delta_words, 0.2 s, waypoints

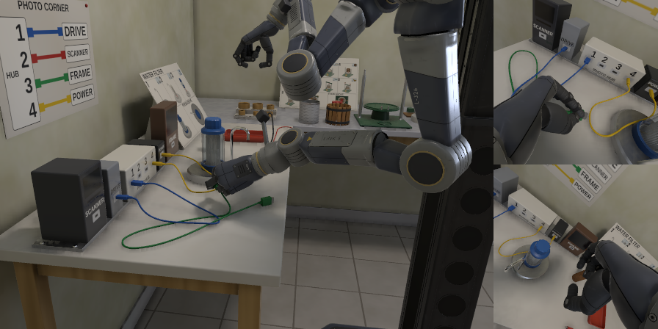R 23 125 1175, 0 100 0, -99 0 14, 17, tips 17 24 106, 17 70 107, 6 44 74, -10 40 66, -21 39 60. L -67 378 939, -39 60 69, 84 -6 53, 0, tips 11 -46 121, 20 -43 122, 6 -63 130, -10 -43 55, -22 -42 50. Base. Camera 433, 1 33 94, 100 -2 0

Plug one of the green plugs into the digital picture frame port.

R right 0 tipaway 0 close 1t500500500i500499500m500500499r501500500l499500500 L right 3 down 17 near 3 tipnear 2 cw 1 tipleft 2t507483492i500505498m499525487r500500500l500500500 B500500500
